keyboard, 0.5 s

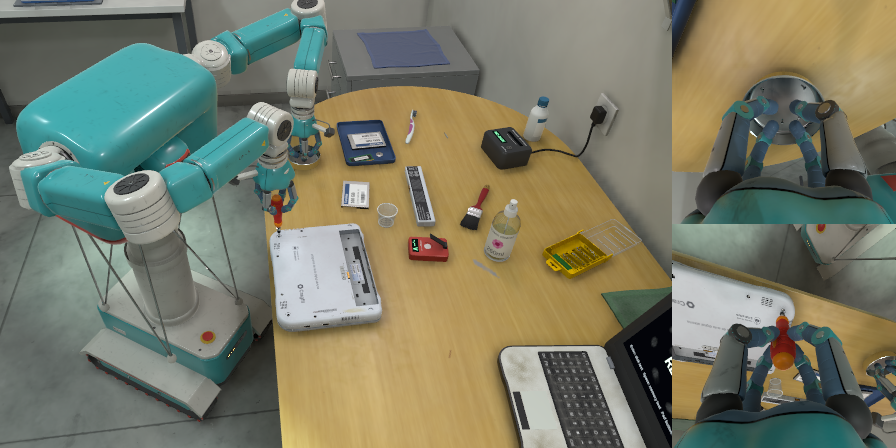R -106 796 878, 1 100 3, 34 -3 94, 17, tips 0 -16 121, 14 0 122, 0 14 122, -16 0 122. L -64 899 1207, 0 100 0, 16 0 -99, 22, tips 0 18 123, 18 0 123, 0 -18 123, -18 0 123. Base. Camera 1674, 2 69 72, 100 -3 0

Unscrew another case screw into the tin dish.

R> d2 e62 j1 x15 middle 0 0 1
